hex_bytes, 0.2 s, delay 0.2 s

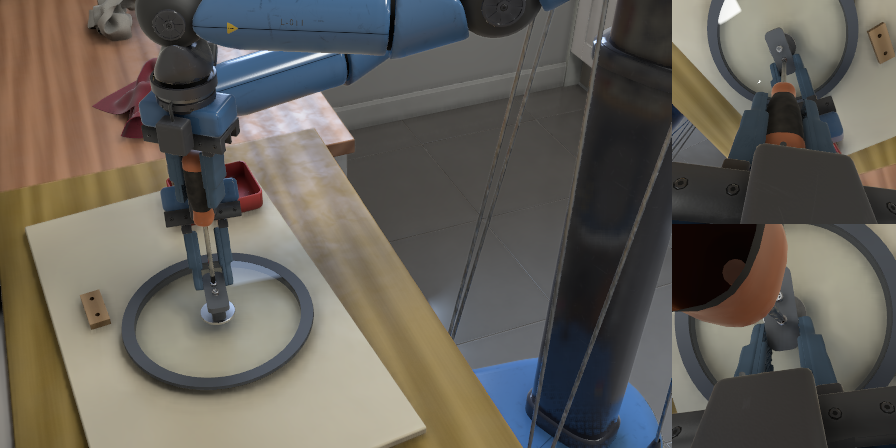R -168 737 822, 14 81 -57, -97 0 -24, 26. L -165 586 806, 0 100 0, -95 1 32, 29. Base. Camera 801, -1 62 78, 100 1 0

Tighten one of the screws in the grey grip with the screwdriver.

800800800800800800FFC8037F38017FA802D48CB0800800800
